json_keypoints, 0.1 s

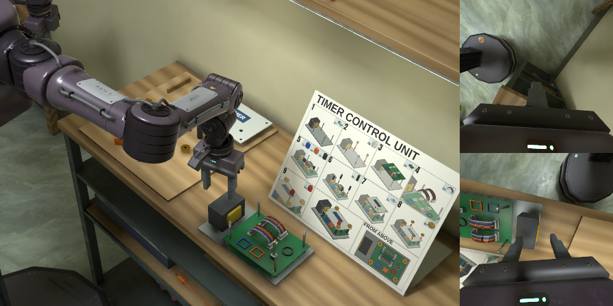R 331 -470 97, 0 -1 -100, -13 99 -1, 57. L 454 250 137, 0 -1 -100, 96 29 0, 0. Base. Camera -636 -1239 1307, 59 45 -66, 61 -80 0
{"right": {"points": [331.2, -469.4, 217.2, 335.9, -508.1, 97.4, 325.8, -432.1, 97.0]}, "left": {"points": [454.3, 251.0, 257.2, 463.6, 253.2, 137.1, 444.4, 247.5, 137.2]}, "base": [0.0, 0.0, 0.000]}

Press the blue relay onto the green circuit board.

{"right": {"points": [337.1, -417.5, 217.6, 344.7, -452.8, 97.5, 328.9, -381.9, 97.6]}, "left": {"points": [454.0, 251.1, 257.2, 463.4, 253.3, 137.2, 444.1, 247.6, 137.2]}, "base": [0.1, 0.0, 0.001]}
